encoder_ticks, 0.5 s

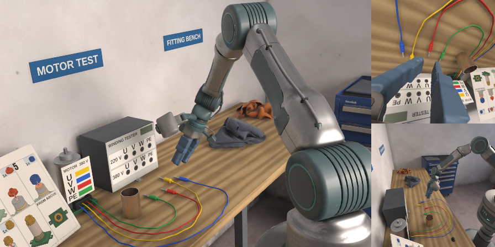R joints 35 47 89 43 43 -67, 626 -283 947, 38 29 -88, -5 95 29, 23. Torso joints 235. Camera -140 625 1498, 59 -74 -33, -80 -60 -6
2451,2581,3066,2534,2534,1290,23,235

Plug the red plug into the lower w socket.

2452,2654,3054,2665,2502,1164,20,235
